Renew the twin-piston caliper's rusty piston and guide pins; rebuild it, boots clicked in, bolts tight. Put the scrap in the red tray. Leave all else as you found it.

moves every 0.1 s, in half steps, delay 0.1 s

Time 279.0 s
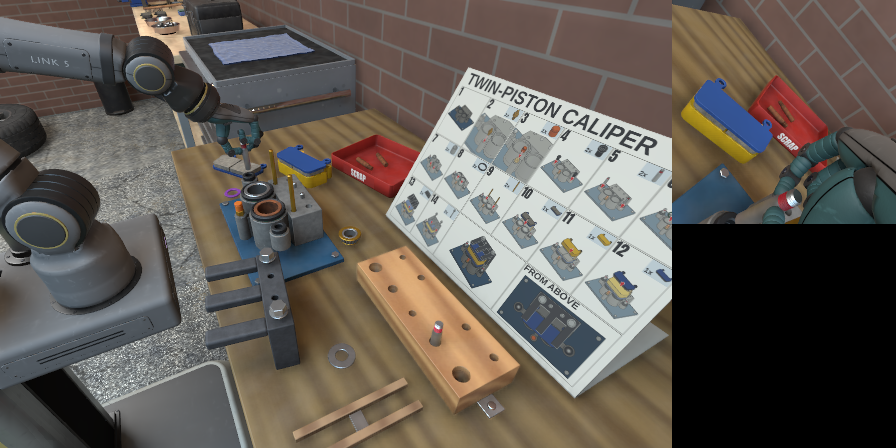C538 R456583411507600503584493554002t516528590i518547592m505538553e361524365

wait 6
R503498499
hold
hold
R503506499498500499500
R501510498496500500500
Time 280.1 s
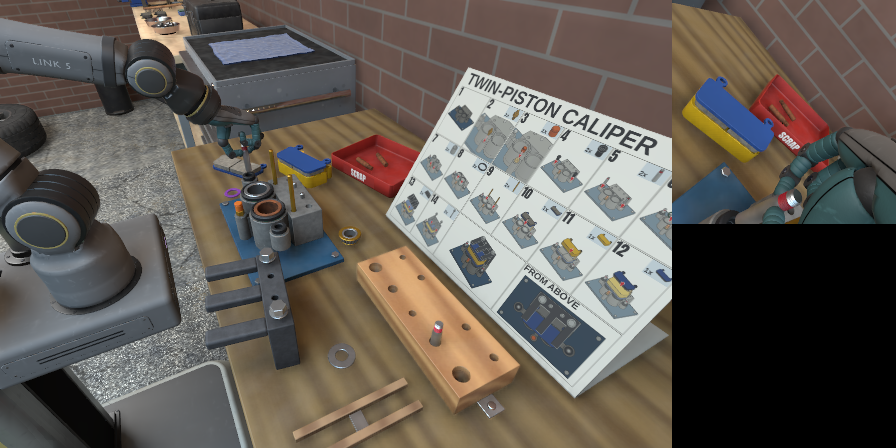C538 R456583411507600503584493554002t516528590i518547592m505538553e361524365

R501514498
R501514498
R503514499
R503512499
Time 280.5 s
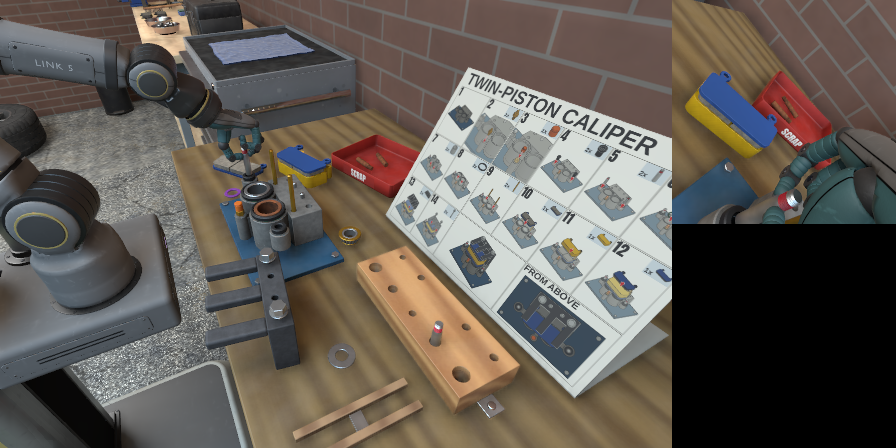C538 R456585411507600501584494554002t516528590i518547592m505538553e362523365

hold
hold
hold
R503514499t503512494i501487491
R503522499t503519489i502482485
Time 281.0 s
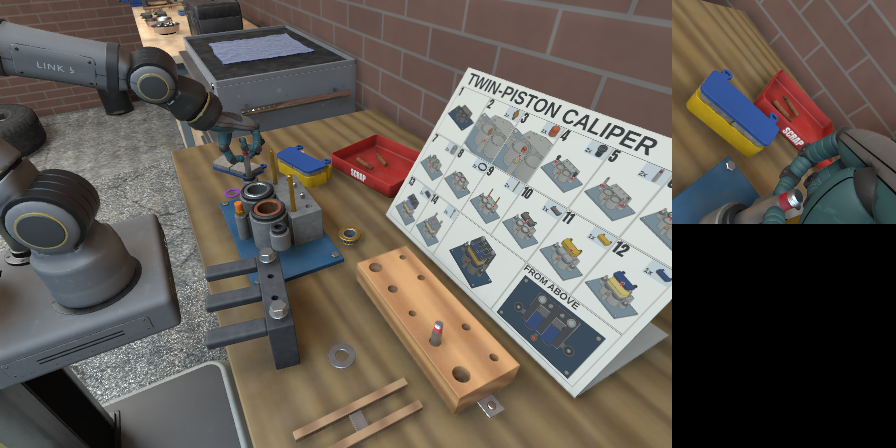C538 R456586411507600501584494554002t516528590i518547592m505538553e362523365

R502530501t504523486i504479482
R502534501
R502534501
R503532499
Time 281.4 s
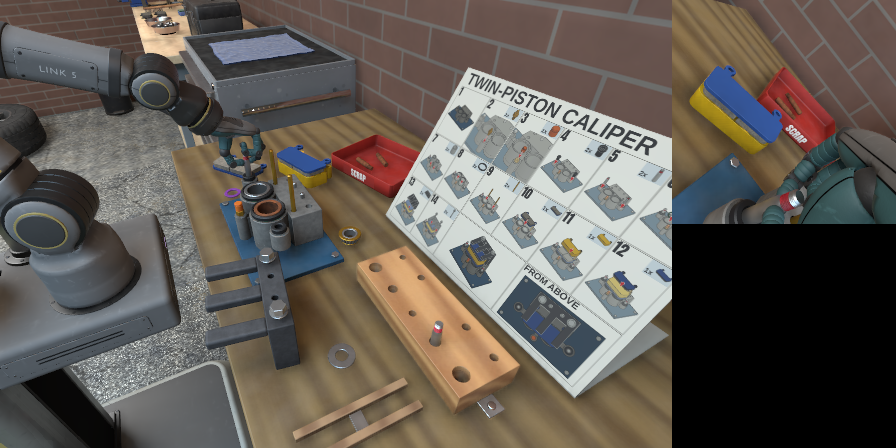C538 R456589411507600501584494554002t517528590i515547592m505538553e363523365

R503530499
R504528500
R502526501
R502526501
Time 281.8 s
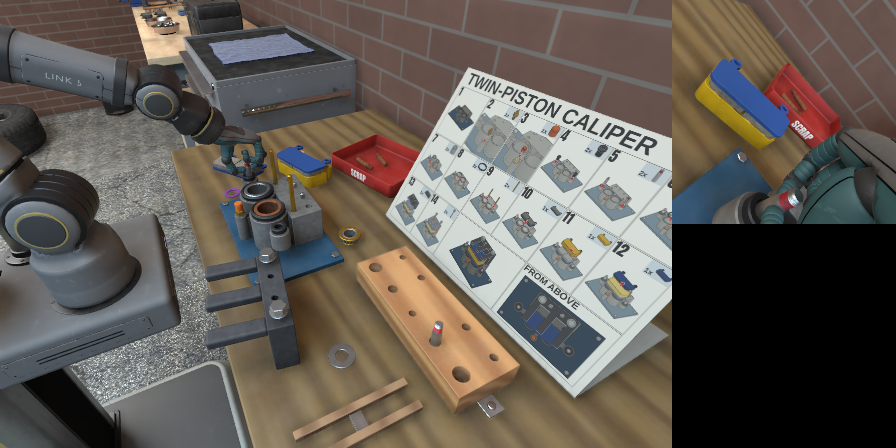C538 R456593411507600501584494554002t517527590i516547591m505538553e364522365

Rt502524485
hold
hold
hold
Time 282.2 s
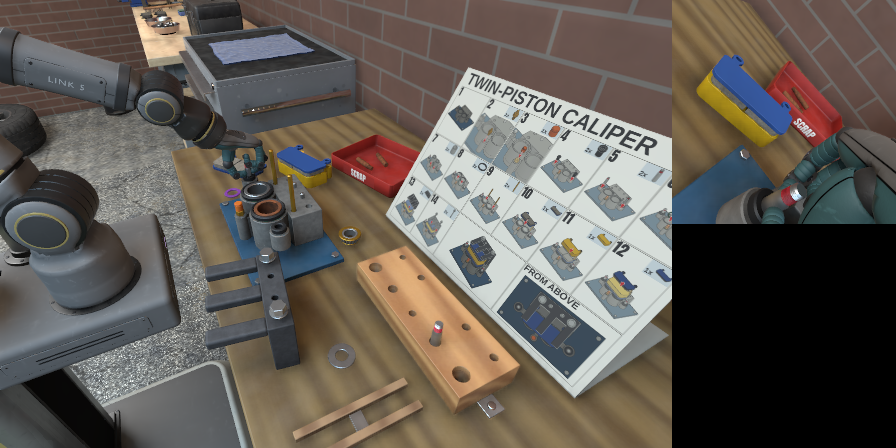C538 R456594410507600501584493554002t516527590i516547591m505538553e365522365

R501512503t501513494i502488493
R501510503t500500501i500499500
R501508503t500499500i500501500
R501504503t500498500i499502500
R502500501t501497501i500502500
R500498500t501496501i500503500
R500494500t500491501i499509500m500499503
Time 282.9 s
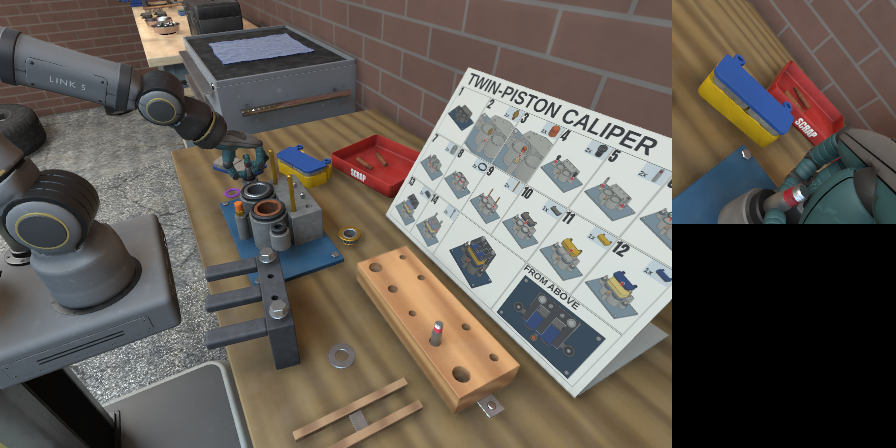C538 R456594411507600501584494554005t516525590i516549591m505538553e365522365

R500488500t499491501m500499506
R503468499t498493500m500498506
R503446499t498501500m500500506
R506426497m500500504
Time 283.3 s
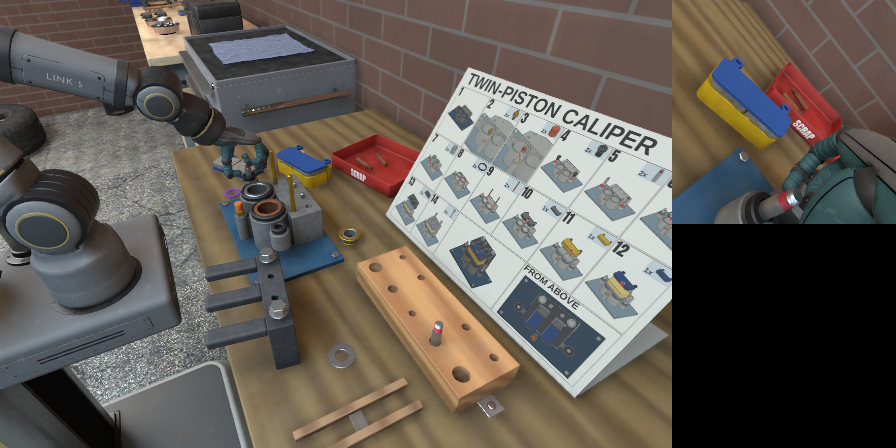C538 R456590411507600501584494554017t514517590i514557591m505536559e363523365

R515414492t500504500i500501501
R541410478m500500502
R570414462
R600428444
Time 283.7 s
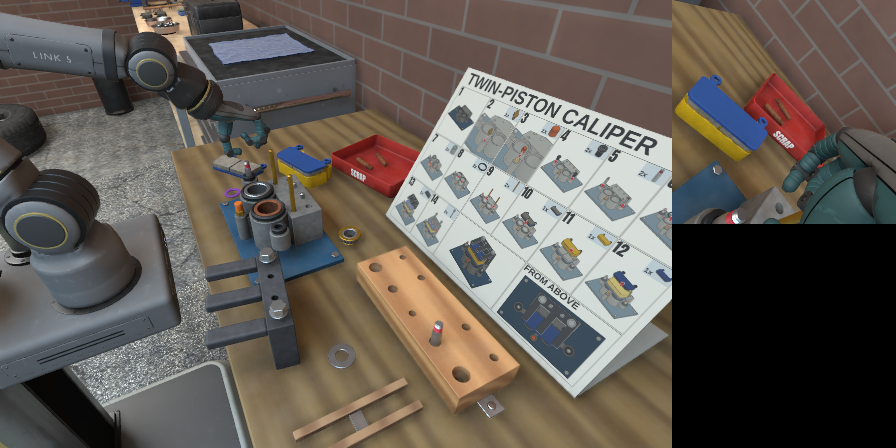C538 R460577409507600501584494554014t514521590i514558592m505536562e364522365

R620448430
R631470418
R637486412
R629500410498502499500
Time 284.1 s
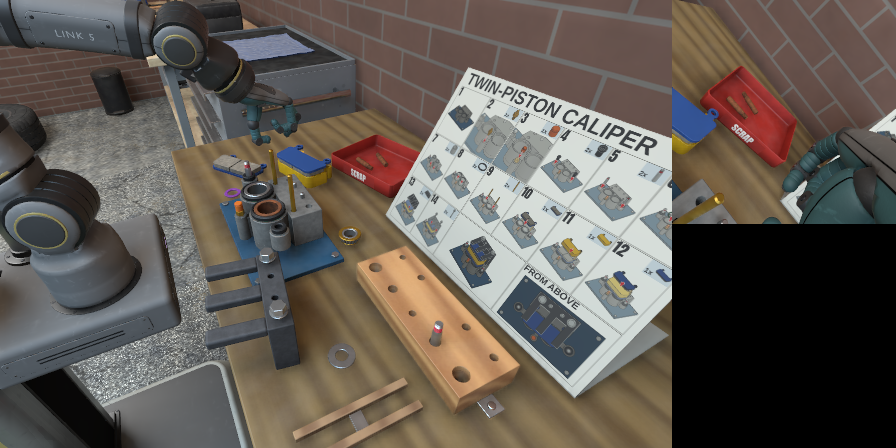C538 R478571398506600501584494554013t514521590i514558592m505536562e379518367

R620510409498506499500
R610520407498516499500
R607528400501528498500
R605532390501540498500
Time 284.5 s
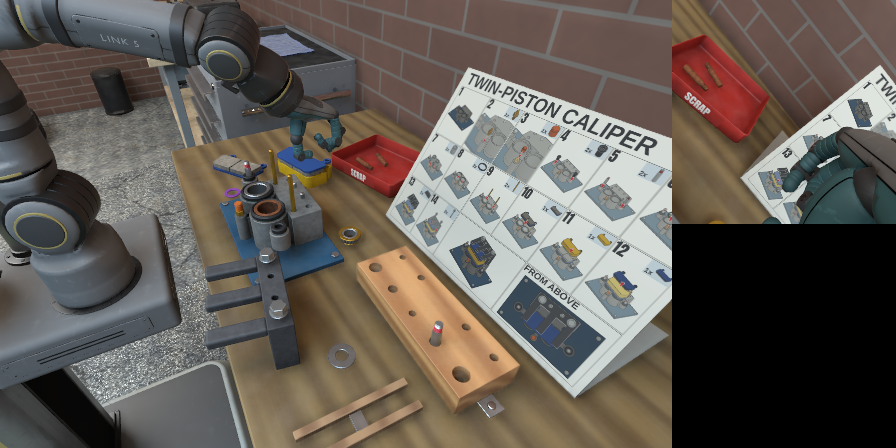C538 R496573384506600501587495549013t514521590i514558592m505536562e394517369

R603536382501548498500
R597536375500552500500
R591538369500554500500
R586538367502554501500
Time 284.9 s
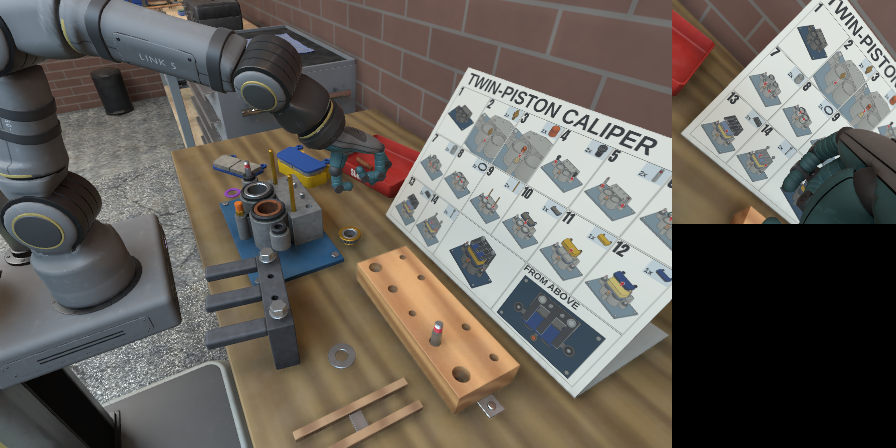C538 R511578366506600500596495526013t514521590i514558592m505536562e408520369

R579538363503556499500
R572538359503556499500
R562536356501556498500
R553536356500554500500
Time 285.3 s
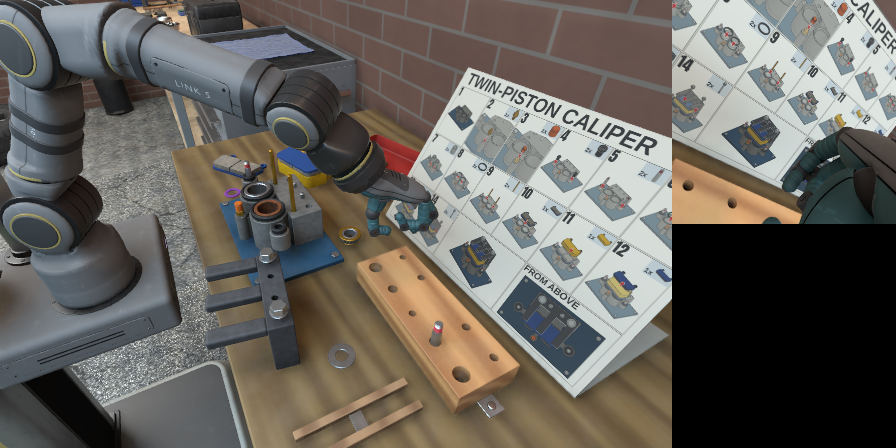C538 R522584345505600500600495497013t514521590i514558592m505536562e421525367

R546534361500552500500
R536528384500544500500
R527522410500534500500
R516514448
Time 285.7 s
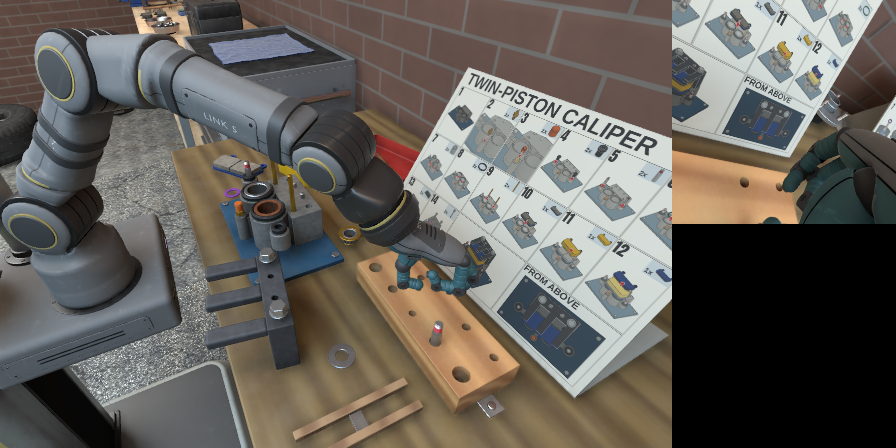C538 R528588326504600499596496473013t514521590i514558592m505536562e430532364

R508506472
hold
hold
hold
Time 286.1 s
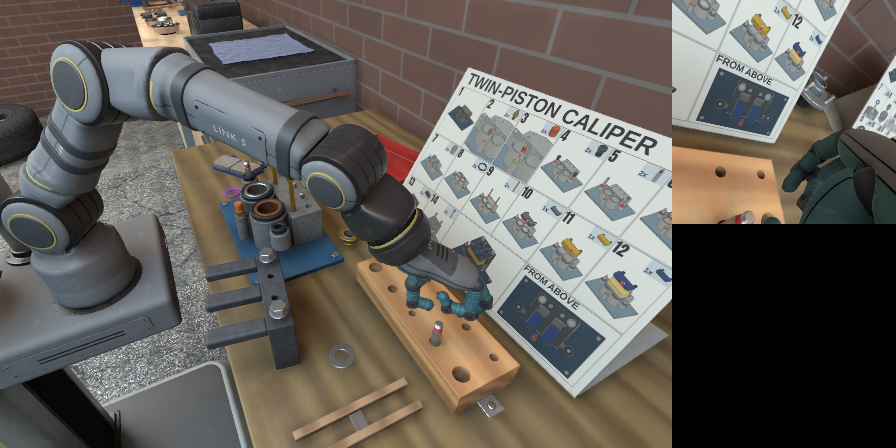C538 R529589322504600498595495469013t514521590i514558592m505536562e432534364

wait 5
R501514503
R500528504
R502540505
R500542504
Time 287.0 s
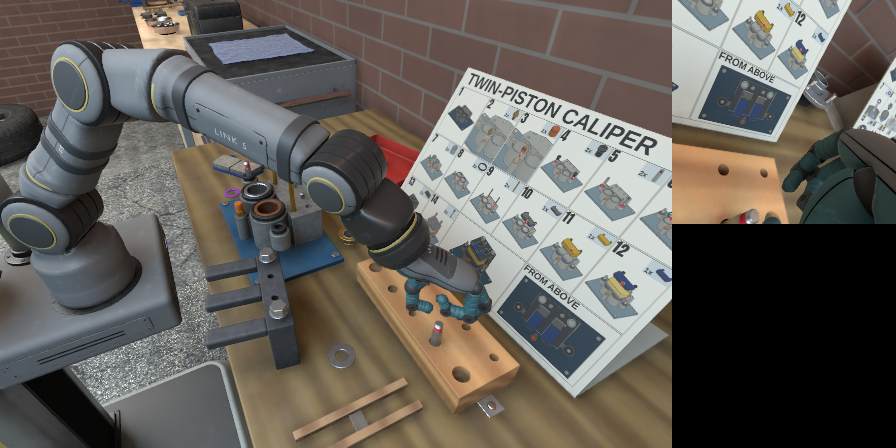C538 R529592322504600498595495469013t514521590i514558592m505536562e433534364

R501540503
R500540500
R500538500
R500534500
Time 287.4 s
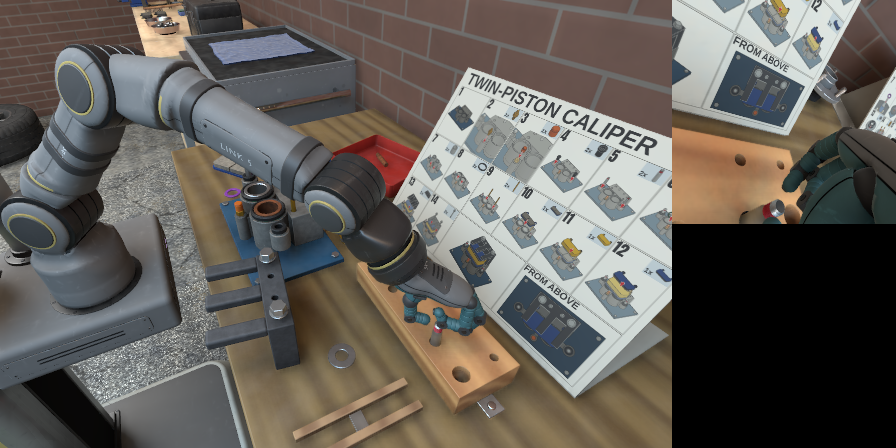C538 R529598323504600498595495469013t514521590i514558592m505536562e434535363

R500524500
hold
hold
R500502500
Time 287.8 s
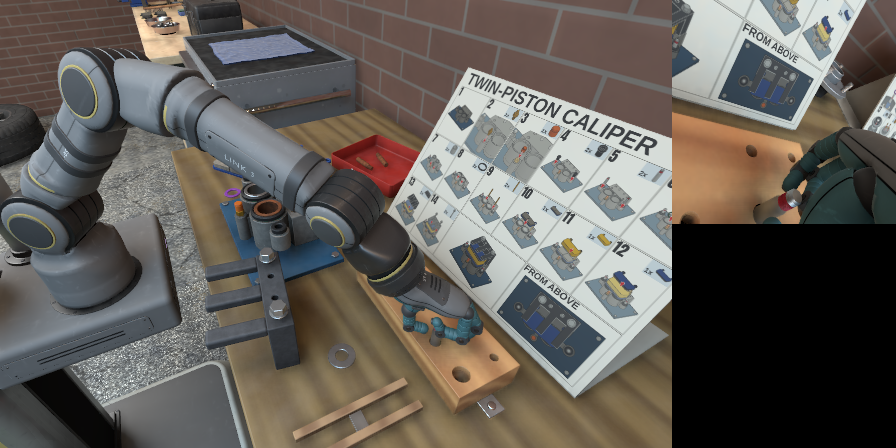C538 R529601323504600498595495469013t514521590i514558592m505536562e434535363

hold
hold
R502500501t500504500i500495500
R504500500
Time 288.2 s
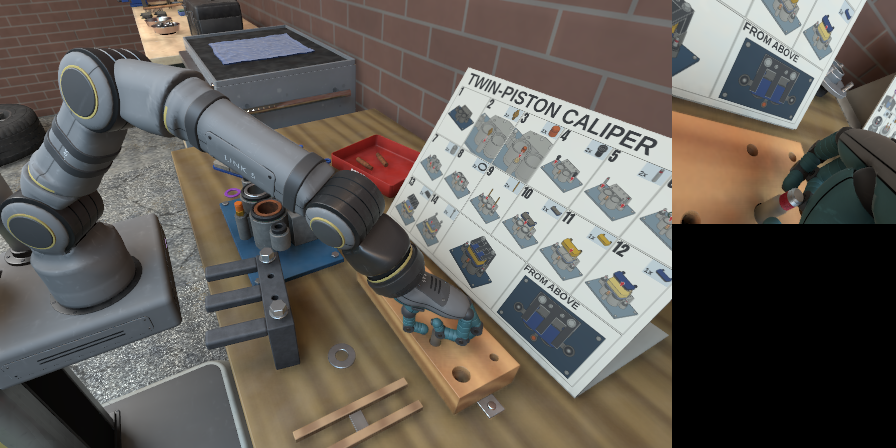C538 R529602323504600498595495469013t514521591i514557592m505536562e434535363

Rt500504500i500495500
Rt500503500i501495500
R500500500i501495500
Rt500502500i501495500
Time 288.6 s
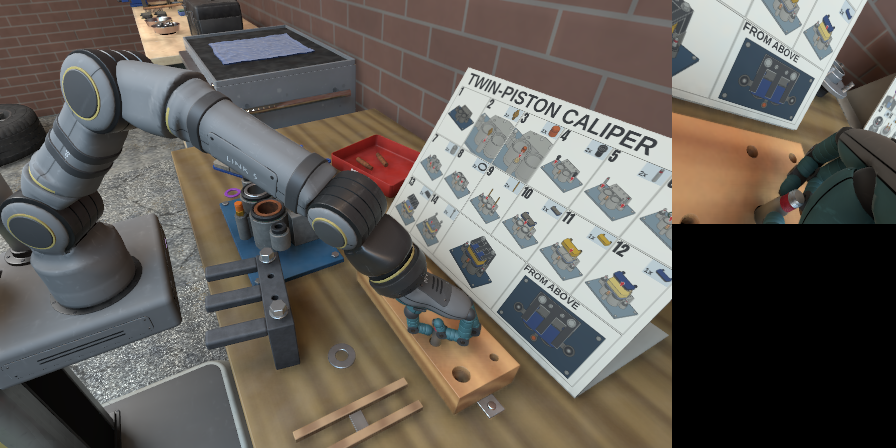C538 R530602323504600498595495469005t514526591i515551592m505536562e434536363

Rt500497500i501495500
R500498500i500495500
R500488500t500501499i500498499
R500478500t501506498i501496497m500500498
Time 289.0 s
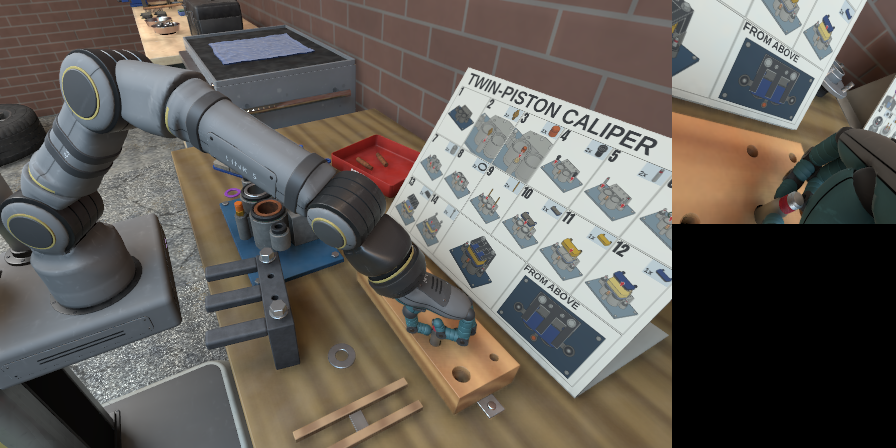C538 R530601323504600498595495469005t514523591i516546592m505536562e434536363

R502466501t501511496i501493495m500500497
R502460501t501510496i501492495
R502458501t501510496i502491495m500500497
R500460500i502490495m500500497
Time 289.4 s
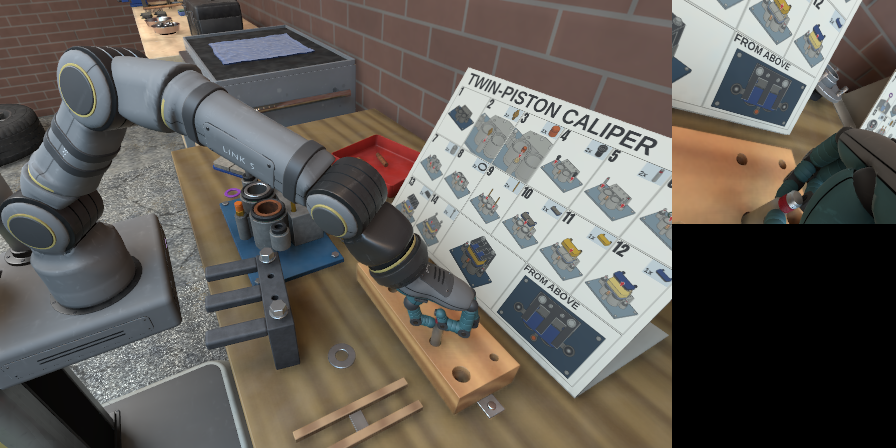C538 R530596323504600498595495469002t515527590i516546591m505536560e433535363

R500470500t501510496
Ri501490494m500500497
hold
hold
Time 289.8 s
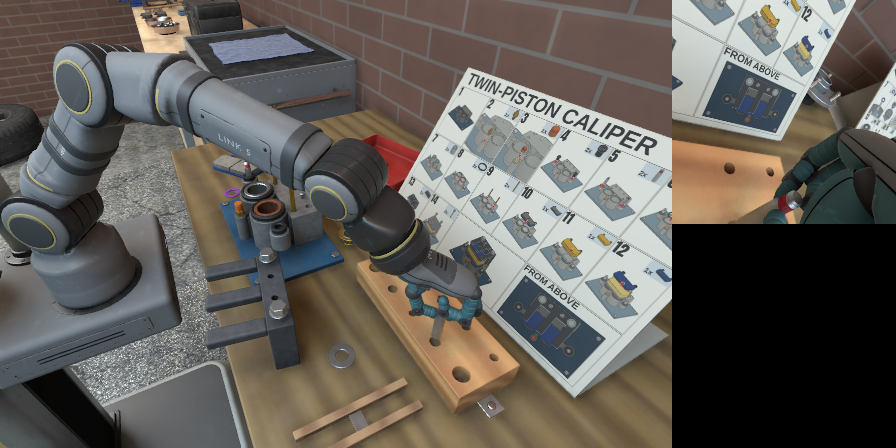C538 R530593323504600498595495469002t514527590i516546592m505536556e433534364

Rm500500498
hold
R498498504
R487496511500498500500m500501498
R474490525501496498500
R447480545501492498500
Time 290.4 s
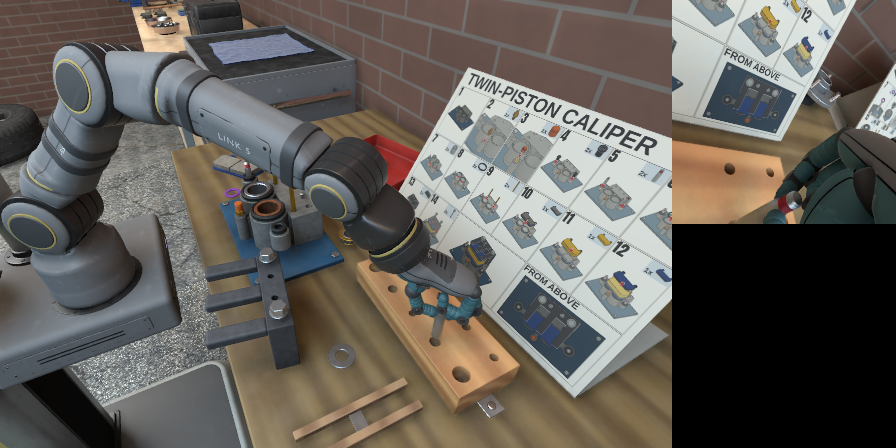C538 R529593323504600498595495470002t514526591i516546592m505537553e431533364

R425472565501488498500
R406466579500484500500
R397464588500482500500
R393464593502480501500
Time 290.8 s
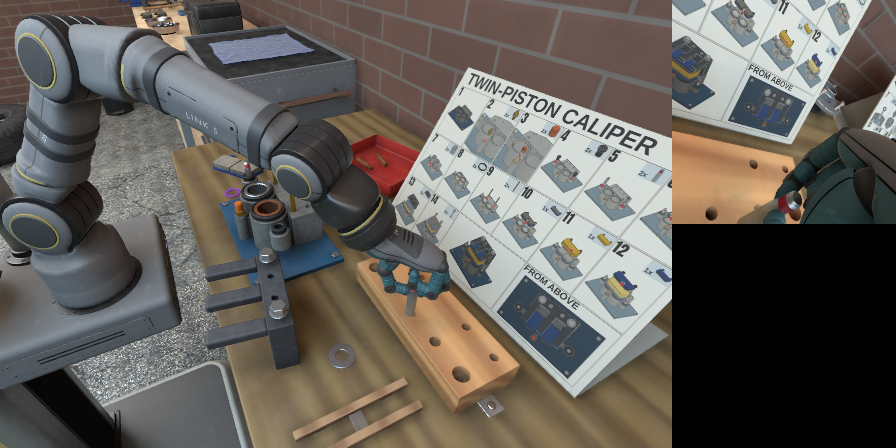C538 R518589333506600499597494475003t514527591i516546592m505537553e418524368

R392466594502480501500
R391466596502480501500
R391466596502480501500
R389464595502480501500
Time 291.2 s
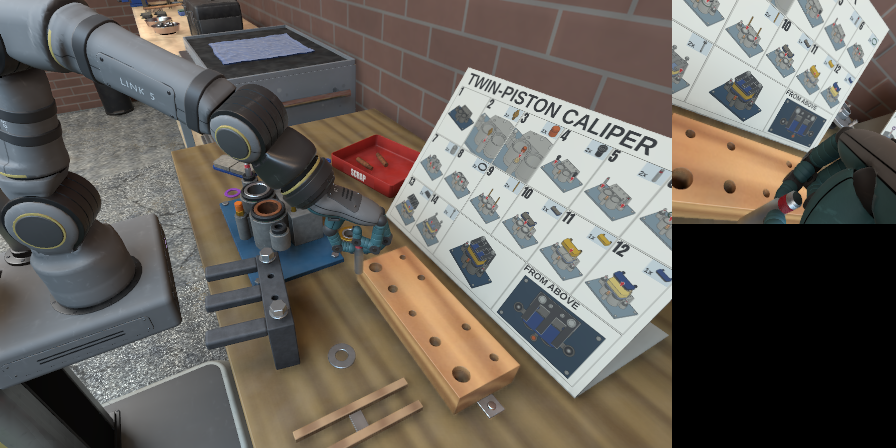C538 R502583347506600500599494485003t514527591i516546592m505537553e397518367

R390464593502480501500
R393466591502482501500
R398470586502482501500
R416490573501486503500
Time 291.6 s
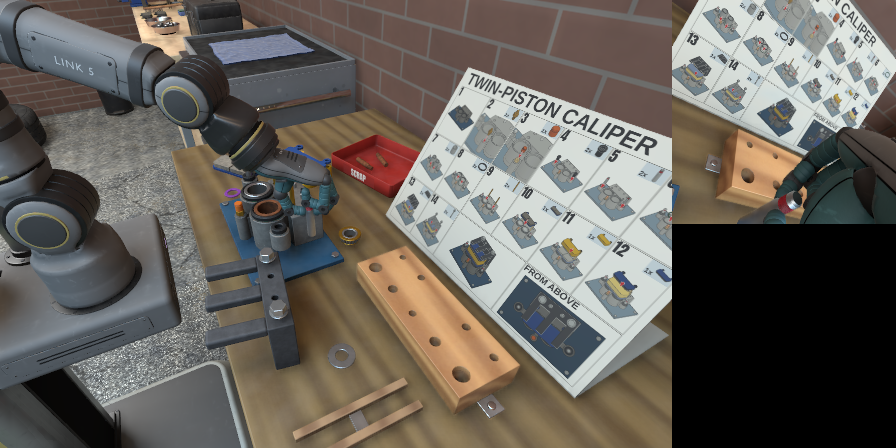C538 R486578361507600501600493495003t514527591i516546592m505537553e378518364

R437510555501488503500
R463530532
R482540518
R495534506
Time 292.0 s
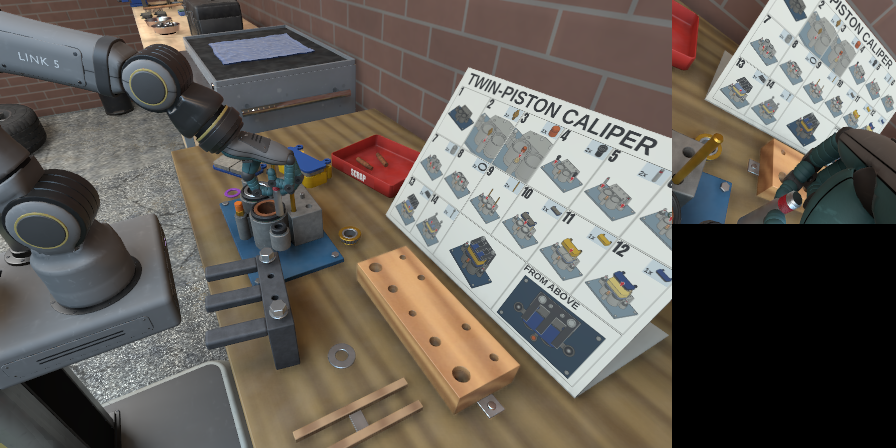C538 R476579369506600502600494501003t514527591i516546592m505537553e370520363

hold
hold
hold
hold
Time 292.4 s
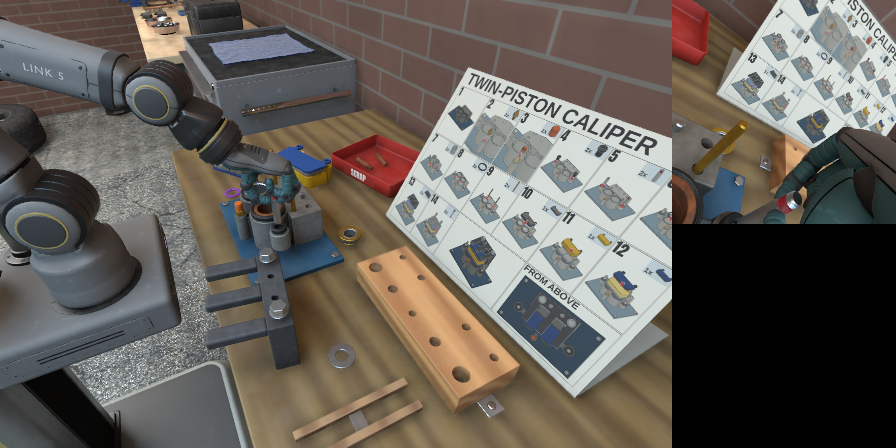C538 R475583370506600502600494502003t514527591i516546592m505537553e370520363

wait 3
R503500499
hold
hold
R502506501
R502510501
R502514501498500499500
R501514498
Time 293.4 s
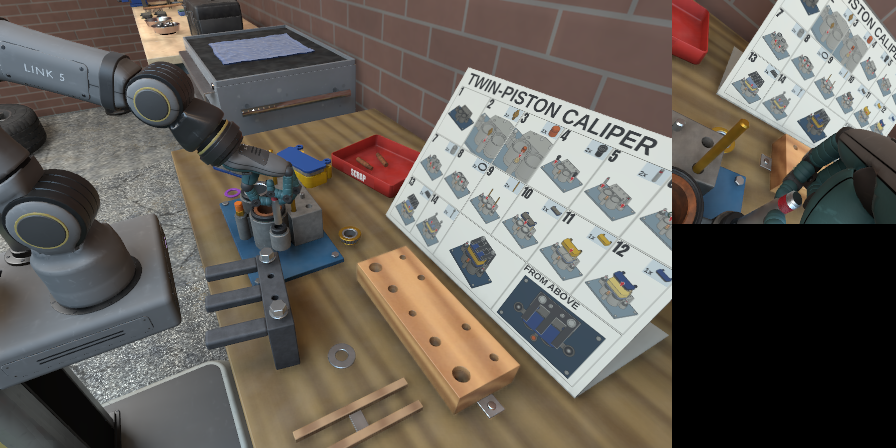C538 R476584370506600502600494502003t514527591i516546592m505537553e371520363

R501514498
R501512498
R502510501
hold
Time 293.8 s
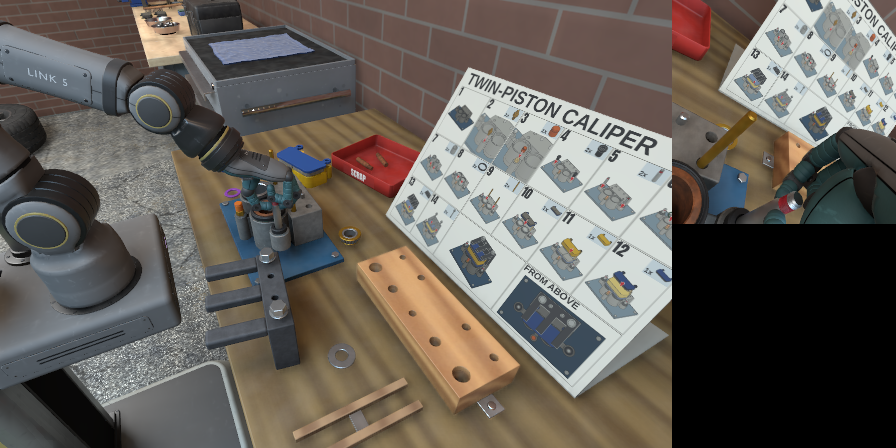C538 R476586370506600501600494502003t514527590i516546592m505537553e371520363

hold
hold
hold
R503512499t502516491i503485489m500500501
R501522498t503523485i505480483
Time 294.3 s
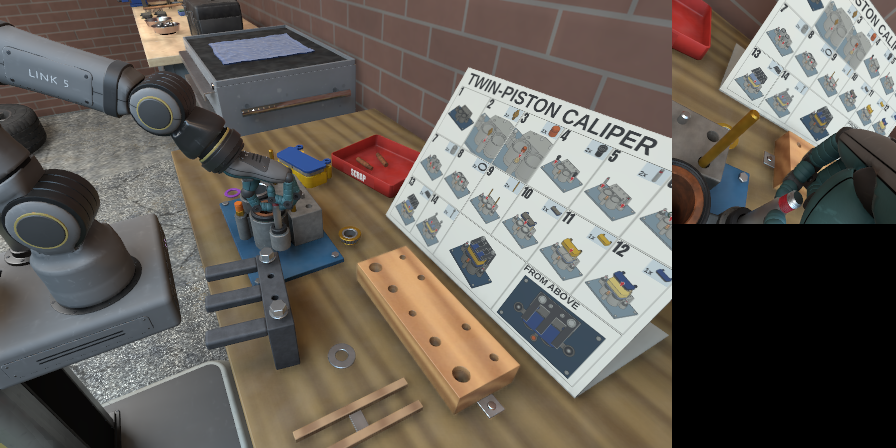C538 R476586370506600501600494502003t514527590i516546592m505537553e371520363

R501530498t503524485
R500534500i505478482
R502534501m500500499
R502532501t504524484
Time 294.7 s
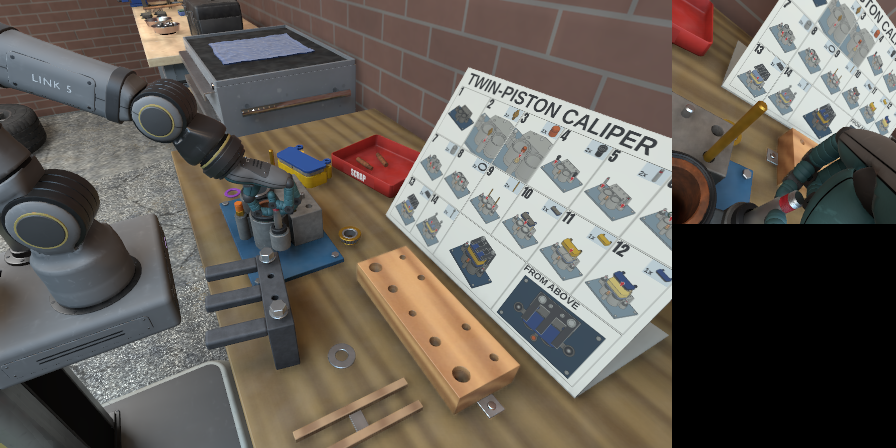C538 R476589370507600501600493502002t514527590i516546592m505537554e372520364

R503530499
R503528499
R503526499
R503526499
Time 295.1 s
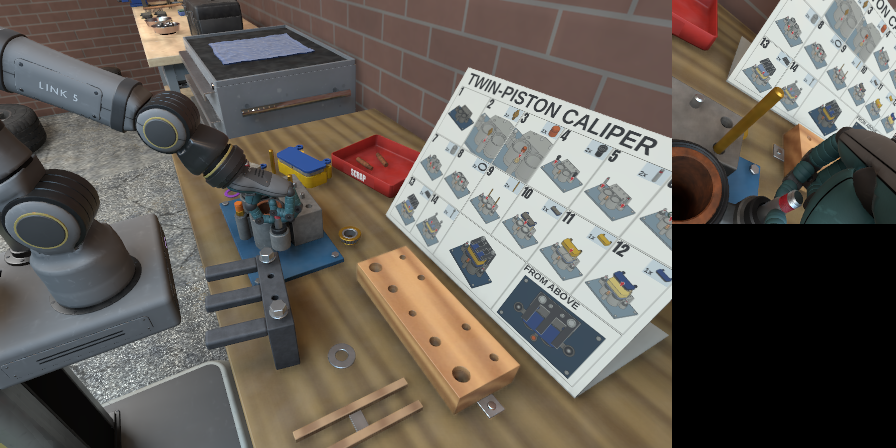C538 R476592370507600501600493502002t514527590i516546592m505537553e374519364

hold
R503524499
hold
hold
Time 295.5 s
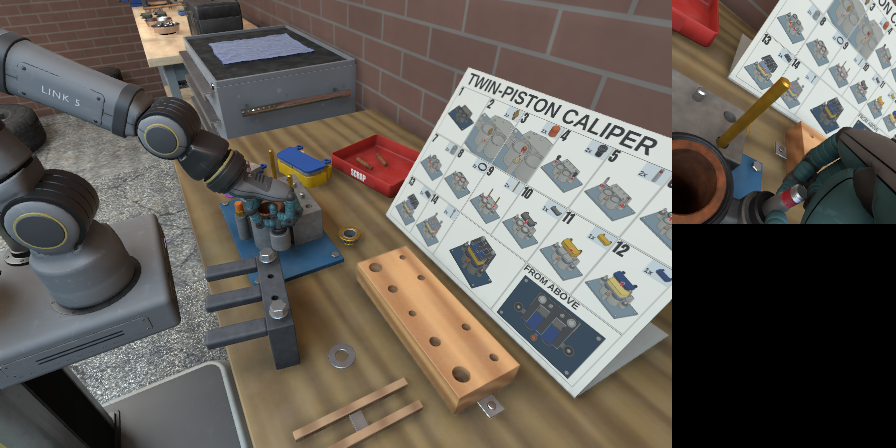C538 R475594369507600501600493502002t514527590i516546592m505537553e374519364

hold
R503512504t502513493i503488492
R503510504t501500500i500499500
R504508502t500499500i500501500
R504504502t500498500i500502500
R502502501t500497500i500502500
R502500501t500496501i499503501
R502496501t500491501i498512500m500499504
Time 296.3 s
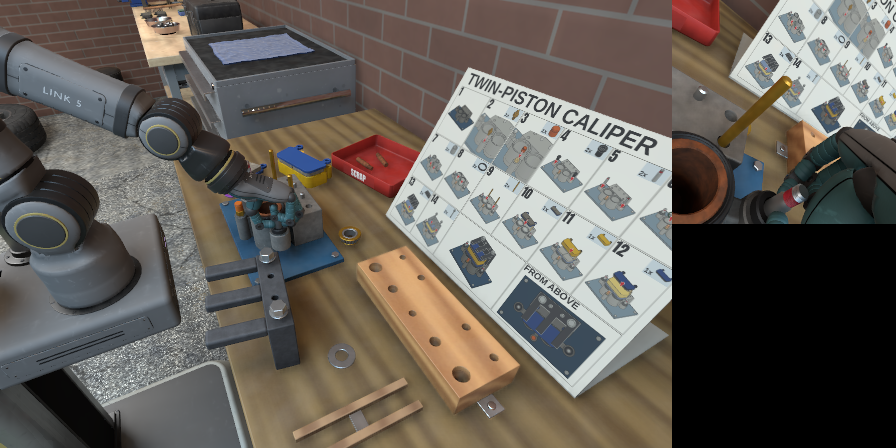C538 R476594369506600501600494502004t513525589i516548591m505537553e374519364

R502492501t501491501i498513500m500499506
R502474501t501492501i498512500m500499507
R500456500t501499500i500503500m500500505
R500442500t500504500i500499500m500500504
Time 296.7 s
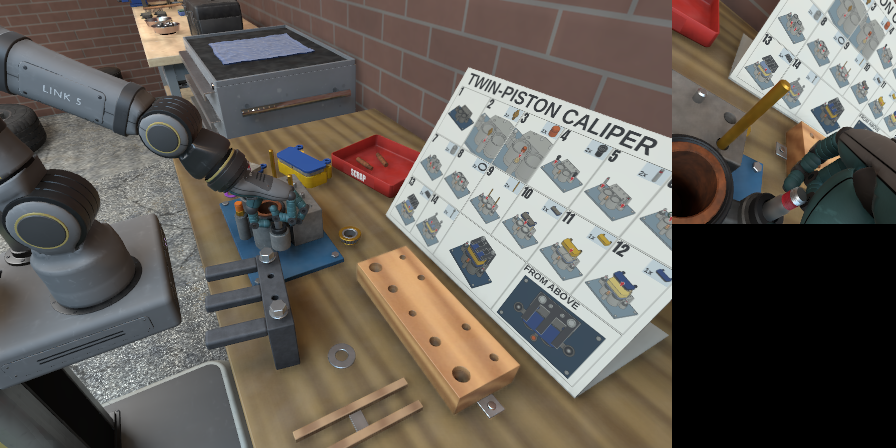C538 R476592370506600501600494502019t514516590i514560591m505536559e373520364

R500440500i500497500
R502456501i500498500
hold
R503490499m500500501
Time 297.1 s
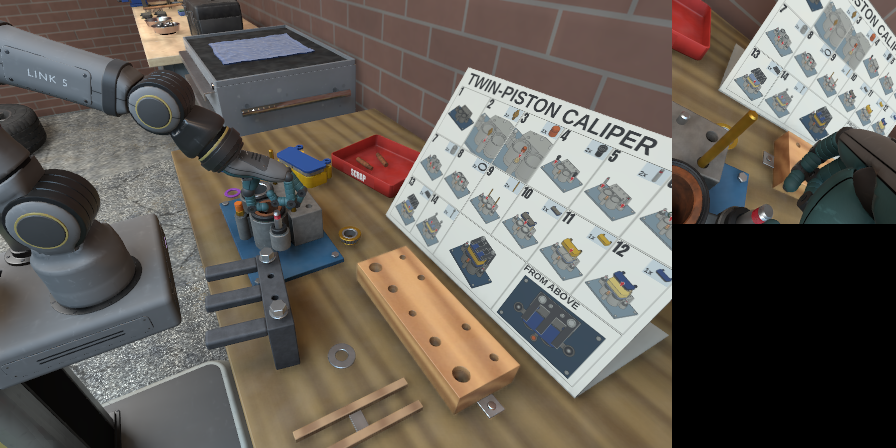C538 R475584370506600501600494502014t514520590i514558591m505536562e370520363

R503496499
hold
hold
Rt500502500i500497500
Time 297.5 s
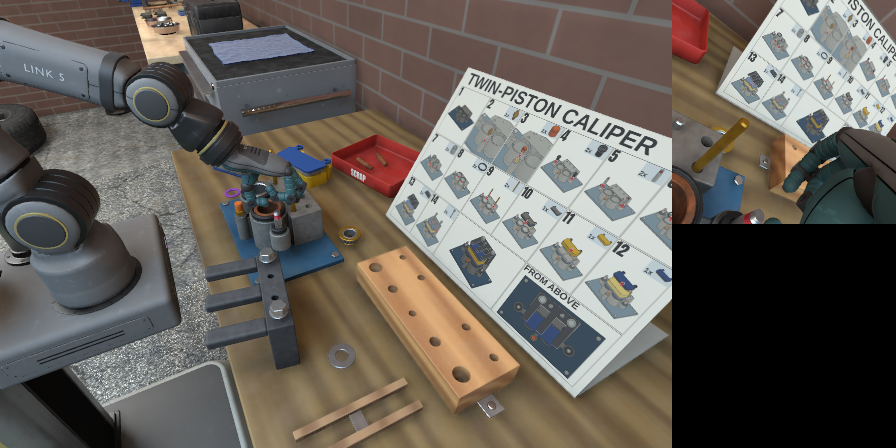C538 R476583370506600501600494502013t514521590i514558591m505536562e370520363

Rt501504500i501495500
Rt501504500
Rt501504500i501495500
Ri500495500
Ri500495500
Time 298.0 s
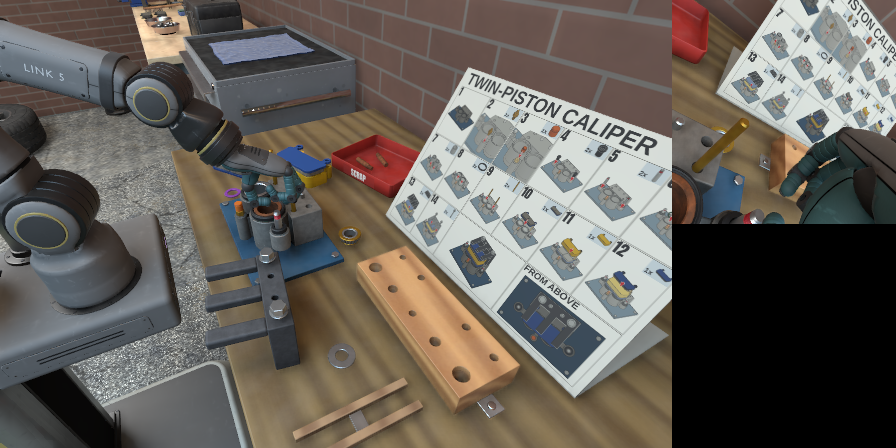C538 R476583370506600501600494502006t515525590i515552591m505536562e370520363

Rt500502500i500495500
Rt500502500i501495500
Rt500503500i501495500
Rt500503500i501495500
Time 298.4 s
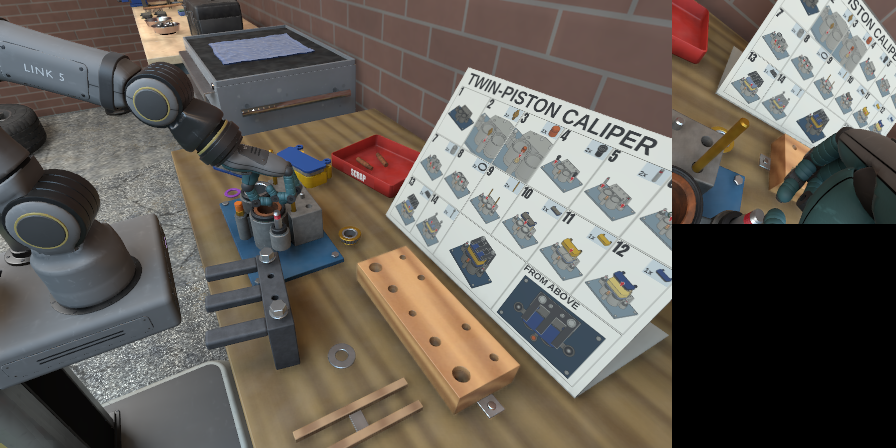C538 R476583370506600501600494502001t515527590i516547592m505536562e370520363

Rt500504500
Rt500504500
R502502501t500504500
R499510502499500506500t500504500
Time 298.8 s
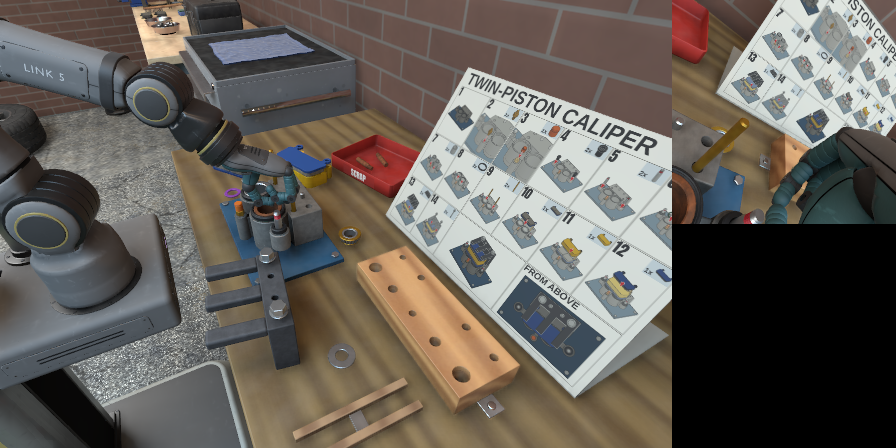C538 R476583370506600501600494502000t515531591i516543592m505536562e370520363

R499518502498500512500t500505500
R499522502t500500499i500499499
R501522503497500510500t500502498i500497498m500500498
R502520501
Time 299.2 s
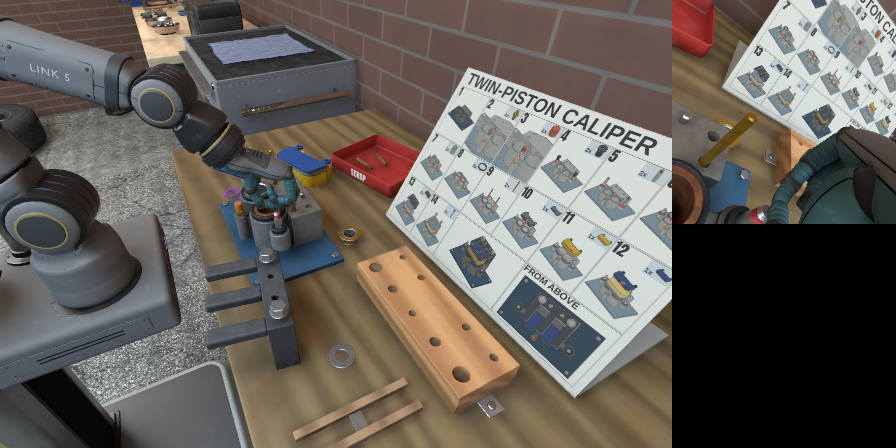C538 R475586370501600500600499502000t515533591i516543592m505536562e373520364

R502522501m500500497
R500522500m500500497
R500526500t502514493i503488492
Rt504523483i505480482m500500498
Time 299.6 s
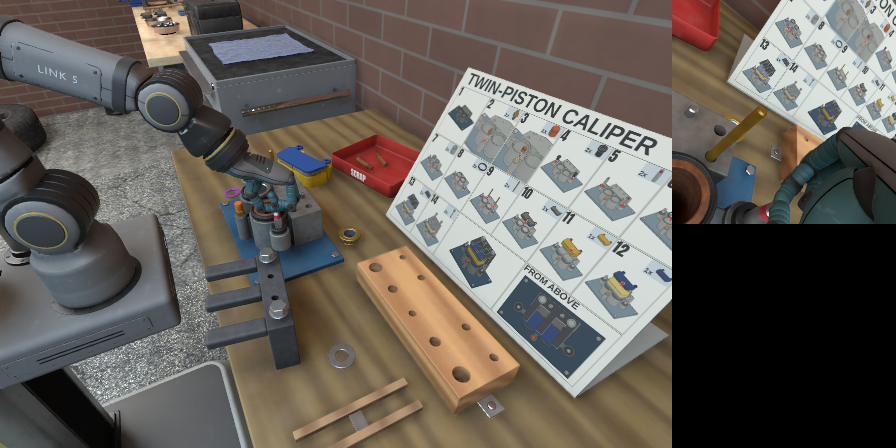C538 R475587370501600500600499502000t514533589i516542590m506536559e374519364

Rt507528476i507476475m500500497
hold
Rt506528477m500500497
hold
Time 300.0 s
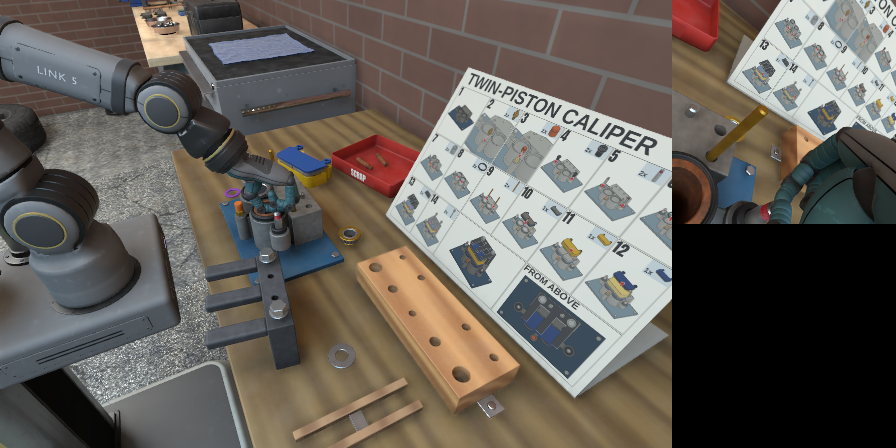C538 R475587370501600500600499502000t514534588i516542589m506536556e374519364

Rm500500498
R500522500m500501498
R500510500
R500498500
R501484498m500501499
R503474499t507527476
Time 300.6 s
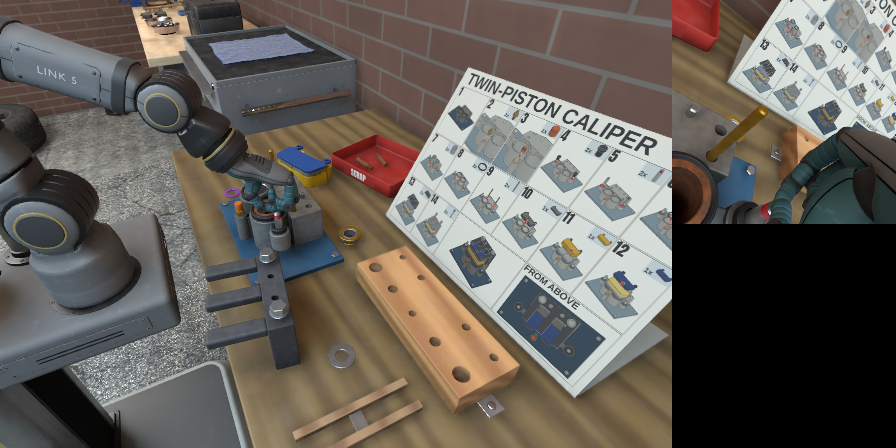C538 R475587370500600500600500502000t514535589i516542590m506537553e373520364

R503474499t507526474i507475473
Rt507525476i507476475
Rt506525477
hold
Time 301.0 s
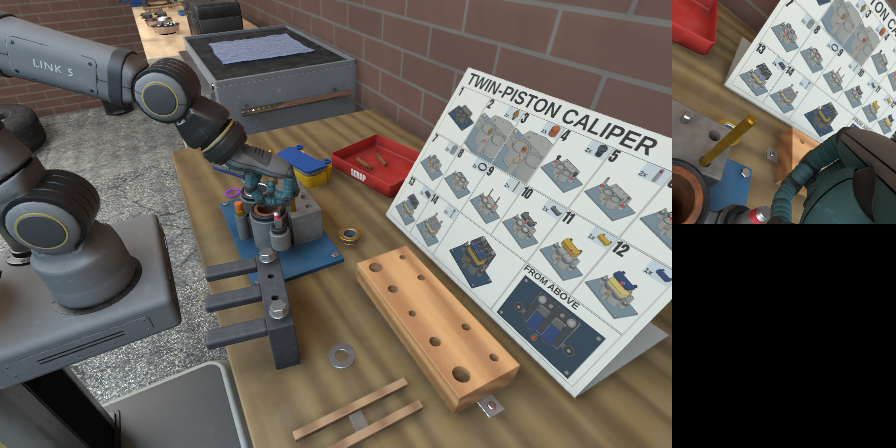C538 R475584370500600500600500502000t514536590i516543591m506538553e373520364

Ri506476476m500500501
Rt506524478i506477477
Rt506523479i506478478
Rt504519483i505481482m500500498
Rt504516486i505483486
Rt503514488i504486488
R499498502500496500500t503512489i504488489
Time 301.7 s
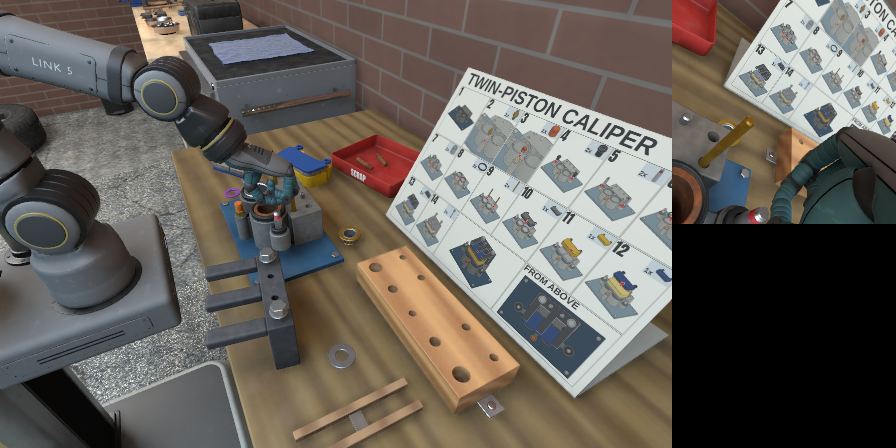C538 R475584370500600500600500502000t514536590i516542591m506538552e373520364

R495494504500488500500t502505493i502495494m500499503
R491490509500478500500t500494499i500507500m500499507
R486486513500466500500t500488501i499514502m499499509
R483482516501456498500t500488502i499514503m500499505
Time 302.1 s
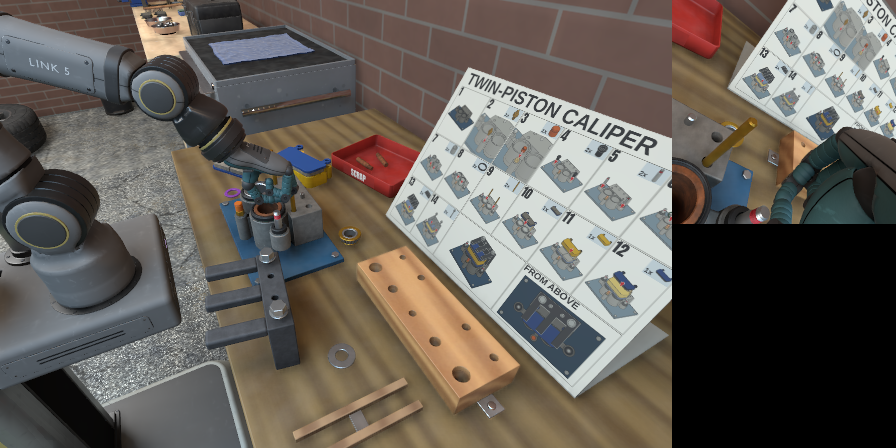C538 R474583371500600500600500508000t514533588i516544589m506537555e371520362

R480484517501450498500t500492502i499509502m500500505e487508468
R480486517501448498500i500503501e491508466
R479490518500450500500t500500501i500499500
R479496518502450501500t500501500
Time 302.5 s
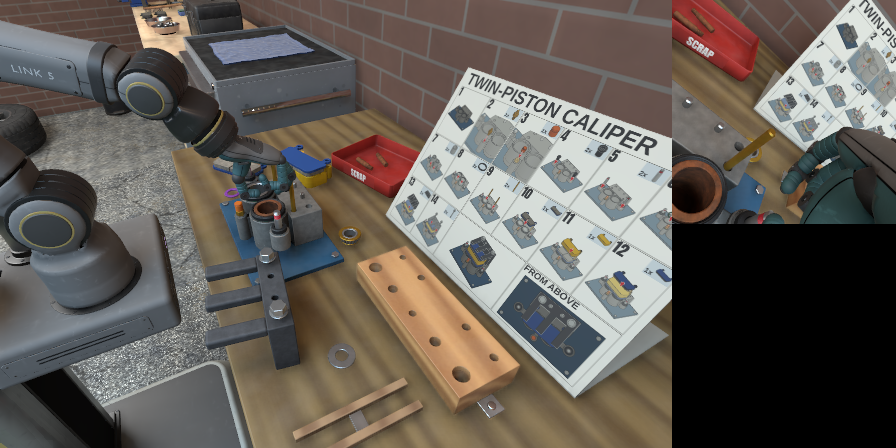C538 R471580373501600500595499532010t514523590i515556592m506536561e370521357

R479502518502450501500
R479510518502448501500
R479520518501448498500t500501500i499499500
R479530518501450498500t500501500
